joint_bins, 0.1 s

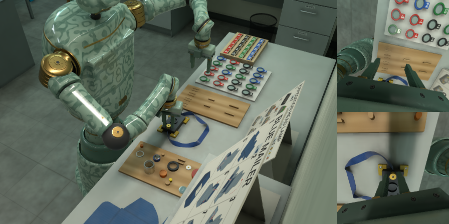R joints 70 15 -80 107 107 -124 -155, 390 -8 44, 0 1 -100, -97 -25 0, 24. L joints 103 67 -94 127 126 -108 3, 393 285 152, 0 0 -100, 100 -1 0, 68. Torso joints 299. Base. Camera 898 -881 1049, -37 63 -68, 87 49 -2

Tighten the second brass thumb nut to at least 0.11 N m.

127 128 128 129 127 127 122 20 128 128 128 128 128 128 128 157 128 128 128 128
